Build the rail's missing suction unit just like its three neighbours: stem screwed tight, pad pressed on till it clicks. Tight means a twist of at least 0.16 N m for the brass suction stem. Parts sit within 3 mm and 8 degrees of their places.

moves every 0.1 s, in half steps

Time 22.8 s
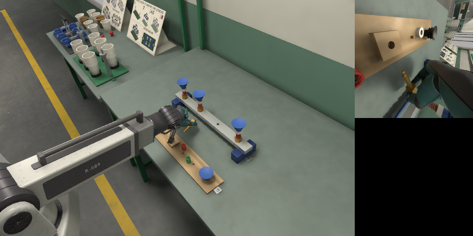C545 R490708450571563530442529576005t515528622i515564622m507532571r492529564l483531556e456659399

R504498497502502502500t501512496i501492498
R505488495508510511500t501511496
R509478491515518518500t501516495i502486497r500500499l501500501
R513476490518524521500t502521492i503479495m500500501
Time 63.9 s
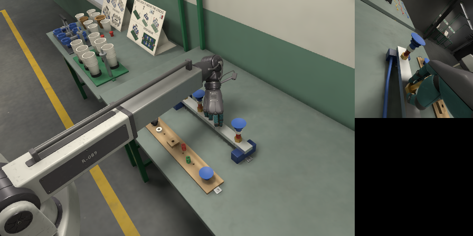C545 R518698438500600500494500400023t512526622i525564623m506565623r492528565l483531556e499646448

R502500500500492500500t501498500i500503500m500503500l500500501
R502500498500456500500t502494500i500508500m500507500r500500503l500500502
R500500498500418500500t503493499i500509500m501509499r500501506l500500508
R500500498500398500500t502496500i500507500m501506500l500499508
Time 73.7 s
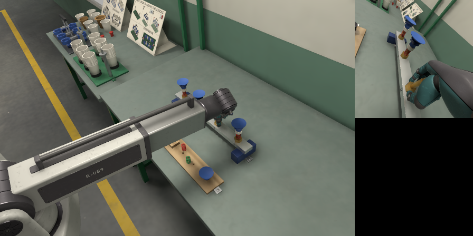C545 R518698438499600499515501599018t514531621i524565622m505563622r491530574l484531565e497646397

R500500500500610498500t506534482i497481494m500485493r500499496l501499496
R500500500500610498500t506535481i497480494m500483493r500499496l501499496
R500500500500608498500r500499496l500500497
R502500502498606498500m500484493r500499496
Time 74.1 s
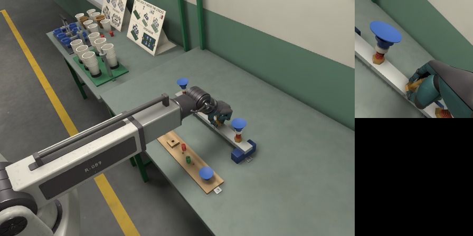C545 R518698437499600500583501556017t514532621i524565623m506563622r492529570l484530560e479645403

R502500502497608496500t506533483i497481494r500499496l500501499
R502500502497596496500t506531484i497483494m500486493r500500496l500501498
R504500501497576496500t506529486i497485495m500488494
R504500501498564498500t506527487i497486496m500489495r500500497
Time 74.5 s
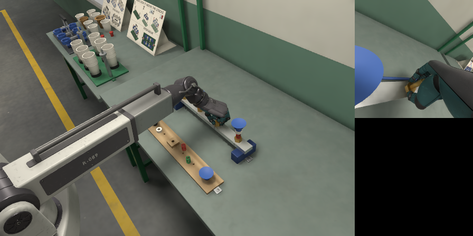C545 R517698438500600500600500490017t512531621i524564622m506563622r492528566l483531557e473646419

R504500499500562500500t508527488i497488497r500500497
R504500499500560500500t510527488m499488495
R504500497498560500500m499487495r500501498
R504500497498560500500t512526488r500501498
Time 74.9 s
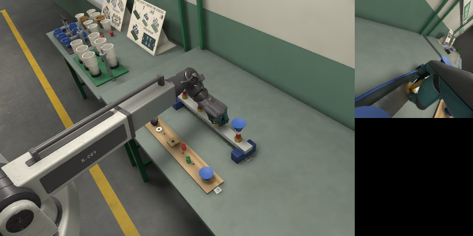C545 R517698438500600501585500448017t509532621i524563622m506563622r492528565l483531556e476646430

R504498499498560500500t513525489m500488495
R504498499498562500500
R504498497498562500500t516524490i497489497m499489496
R504498499498544500500t517524490
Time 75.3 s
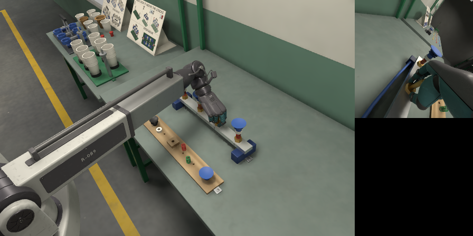C545 R518698438501600500554500416016t506532620i524563622m507564622r492529564l483531556e483646441

R504498499500520500500t520524490i497490497m499489495
hold
hold
R502498498500504502500t514515495i498494498m499492497r500500499
